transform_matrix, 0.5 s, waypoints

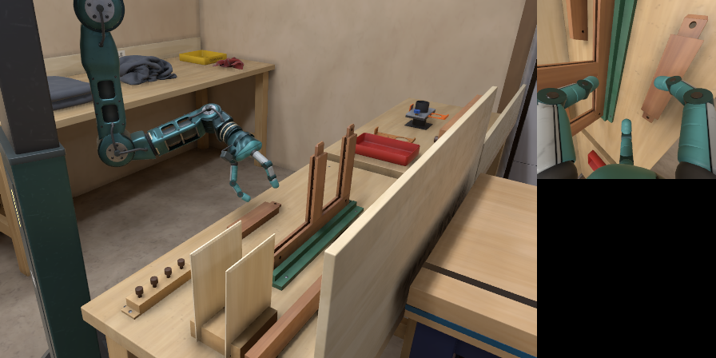R 383 -247 897, 24 -54 -81, 3 84 -55, 91, tips 0 -54 152, 47 27 153, -47 27 153. Base. Camera -242 -1106 1422, 54 73 -43, 81 -58 3
matrix: -0.970 0.029 0.243 0.383 -0.109 0.838 -0.535 -0.247 -0.219 -0.545 -0.809 0.897; gripper: 0.091; thumb: 0.000 -0.054 0.152; index: 0.047 0.027 0.153; middle: -0.047 0.027 0.153
base: 0.000 0.000 0.000

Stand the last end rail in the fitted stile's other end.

matrix: -0.954 -0.298 0.031 0.365 -0.300 0.952 -0.056 -0.216 -0.013 -0.062 -0.998 0.871; thumb: 0.000 -0.054 0.153; middle: -0.046 0.027 0.153
